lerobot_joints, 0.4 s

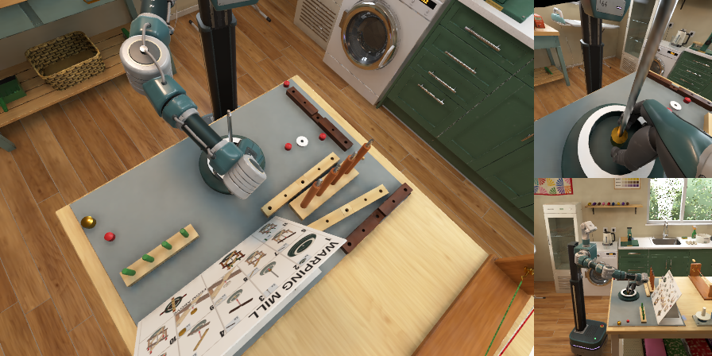R joints 82 25 -97 49 122 -108 -95, 529 -164 50, -33 -26 -91, -63 78 0, 39, tips 14 20 124, 23 75 125, 6 74 126, -10 41 66, -21 39 60. Torso joints 719. Base. Camera 882 -275 726, -35 24 -91, 40 91 9
{"j1.pos": 81.8, "j2.pos": 25.4, "j3.pos": -96.6, "j4.pos": 49.2, "j5.pos": 122.4, "j6.pos": -107.9, "j7.pos": -94.6, "grip.pos": 41, "thumb_x.pos": 14.4, "thumb_y.pos": 19.9, "thumb_z.pos": 124.1, "index_x.pos": 23.4, "index_y.pos": 74.6, "index_z.pos": 125.4, "middle_x.pos": 6.2, "middle_y.pos": 74.0, "middle_z.pos": 125.5, "ring_x.pos": -10.0, "ring_y.pos": 40.5, "ring_z.pos": 65.6, "little_x.pos": -21.1, "little_y.pos": 38.8, "little_z.pos": 59.6, "t1.pos": 718.9, "forward.pos": 0.0, "left.pos": 0.0, "turn_left.pos": 0.0}

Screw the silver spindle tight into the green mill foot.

{"j1.pos": 81.8, "j2.pos": 25.4, "j3.pos": -96.6, "j4.pos": 49.2, "j5.pos": 122.4, "j6.pos": -107.9, "j7.pos": -94.6, "grip.pos": 24, "thumb_x.pos": 15.1, "thumb_y.pos": 27.8, "thumb_z.pos": 124.7, "index_x.pos": 23.4, "index_y.pos": 64.3, "index_z.pos": 126.0, "middle_x.pos": 6.2, "middle_y.pos": 65.2, "middle_z.pos": 125.5, "ring_x.pos": -10.0, "ring_y.pos": 40.7, "ring_z.pos": 65.5, "little_x.pos": -20.7, "little_y.pos": 38.7, "little_z.pos": 59.6, "t1.pos": 718.9, "forward.pos": 0.0, "left.pos": 0.0, "turn_left.pos": 0.0}
